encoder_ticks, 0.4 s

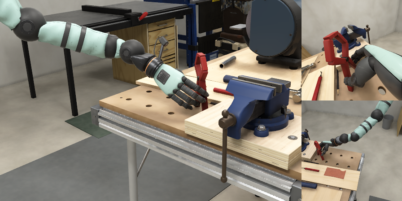R joints -55 34 44 37 -20 74, 534 500 64, 42 68 -60, 85 -53 0, 53, tips 15 14 124, 23 80 125, 5 85 126, -13 75 122, -34 76 110. Torso joints 421. Base. Camera 1216 -356 461, -67 65 -36, 71 71 -5
1421,2436,2551,2470,1822,2885,53,15,14,124,23,80,125,5,85,126,-13,75,122,-34,76,110,421,0,0,2048

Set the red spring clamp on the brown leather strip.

1418,2419,2649,2493,1760,2832,34,17,38,120,22,65,123,5,71,123,-13,73,122,-34,74,110,421,0,0,2048
